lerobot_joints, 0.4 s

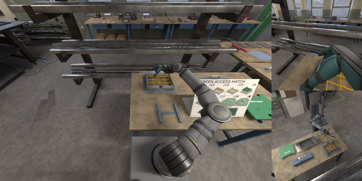R joints 61 76 94 81 129 -44 -154, 620 17 214, 2 70 -71, 100 0 2, 60, tips 13 -10 103, 13 89 104, 5 36 63. Torso joints 588. Base. Head 0 49. Camera 18 158 678, 66 0 -75, 0 -100 0
{"j1.pos": 61.0, "j2.pos": 76.1, "j3.pos": 93.9, "j4.pos": 80.9, "j5.pos": 129.1, "j6.pos": -44.4, "j7.pos": -153.8, "grip.pos": 75, "thumb_x.pos": 12.8, "thumb_y.pos": -10.3, "thumb_z.pos": 103.3, "index_x.pos": 13.1, "index_y.pos": 88.8, "index_z.pos": 103.9, "middle_x.pos": 5.0, "middle_y.pos": 36.5, "middle_z.pos": 62.8, "t1.pos": 588.3, "forward.pos": 0.0, "left.pos": 0.0, "turn_left.pos": 0.0, "pan.pos": 0.0, "tilt.pos": 48.8}

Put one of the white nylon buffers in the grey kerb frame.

{"j1.pos": 61.0, "j2.pos": 76.0, "j3.pos": 93.9, "j4.pos": 80.9, "j5.pos": 129.1, "j6.pos": -44.4, "j7.pos": -153.7, "grip.pos": 75, "thumb_x.pos": 13.0, "thumb_y.pos": -9.7, "thumb_z.pos": 103.4, "index_x.pos": 13.4, "index_y.pos": 88.9, "index_z.pos": 104.0, "middle_x.pos": 5.0, "middle_y.pos": 36.5, "middle_z.pos": 62.7, "t1.pos": 588.3, "forward.pos": -0.1, "left.pos": -102.9, "turn_left.pos": -0.1, "pan.pos": -0.1, "tilt.pos": 48.7}
